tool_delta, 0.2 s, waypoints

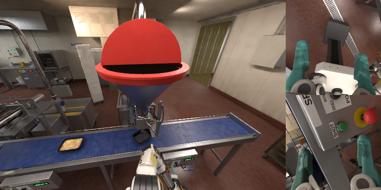R 238 932 367, 10 47 88, -2 88 -47, 72. L -543 334 91, 0 100 0, 60 0 80, 72. Camera 1782, 0 49 87, 100 0 0

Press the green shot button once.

done
